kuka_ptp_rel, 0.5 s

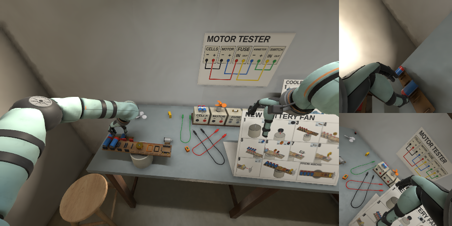R joints 60 77 -26 127 108 -112 95, 451 -255 1117, 0 0 -100, 100 1 0, 81, tips 13 -10 103, 18 89 104, 3 90 105. L joints 93 47 -109 73 111 -100 169, 569 322 883, 0 0 -100, 0 -100 0, 47, tips 13 -9 105, 18 -69 105, 3 -68 105. Torso joints 261. Base. Camera 139 7 1398, 77 7 -64, 8 -100 -1

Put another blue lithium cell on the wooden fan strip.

R: PTP_REL {A1 -0.02, A2 0.04, A3 0.03, A4 0.05, A5 0.02, A6 0.02, A7 0.01}
L: PTP_REL {A1 -3.98, A2 -2.96, A3 0.16, A4 -4.17, A5 -3.06, A6 3.22, A7 -1.16}
L: GRIP(37.2)
L: SET_thumb({thumb_x 0.1, thumb_y -0.7, thumb_z 0.0})
L: SET_index({index_x 0.0, index_y 4.5, index_z 0.0})
L: SET_middle({middle_x 0.0, middle_y 6.3, middle_z 0.0})
